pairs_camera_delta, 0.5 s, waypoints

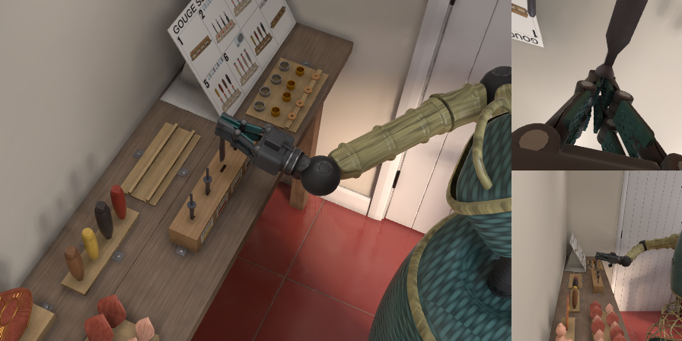R -66 -95 1644, -88 -46 7, -42 73 -54, 5. Base. Camera 1497, 3 -58 -81

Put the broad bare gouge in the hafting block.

position x=+0 y=+16 z=+17 rotation rx=+0.2 ry=-0.1 rz=+0.2 grip=-5 | base forward=+0 left=+0 turn_left=+0.0
